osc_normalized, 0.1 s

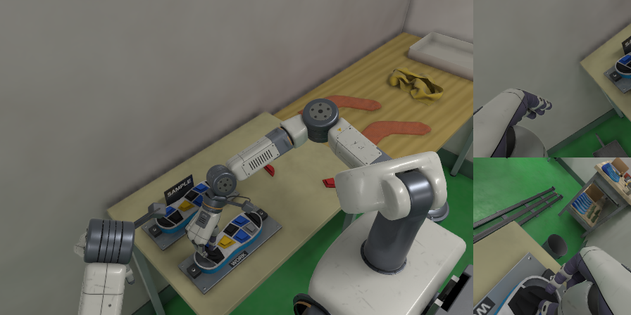R 465 108 72, 0 -1 -100, -18 98 -1, 2, tips 15 35 125, 16 60 126, 6 45 63, -10 43 56, -22 42 51. L 452 350 312, 0 0 -100, -100 0 0, 96, tips 15 12 123, 21 -106 124, 4 -106 125, -13 -107 122, -28 -104 102. Camera -57 443 1010, 55 -48 -68, -69 -73 -4

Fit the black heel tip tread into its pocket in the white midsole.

[0.000, 0.033, -0.004, 0.000, -0.004, -0.006, 1.00, 0.000, 0.000, 0.000, 0.000, 0.000, 0.000, 0.000, 0.000, 0.000, 0.000, 0.000, 0.000, 0.000, 0.000, 0.000, 0.000, 0.000, 0.000, 0.000, 0.000, 0.000, -1.00, 0.000, 0.000, 0.000, 0.000, 0.000, 0.000, 0.000, 0.000, 0.000, 0.000, 0.000, 0.000, 0.000, 0.000, 0.000]
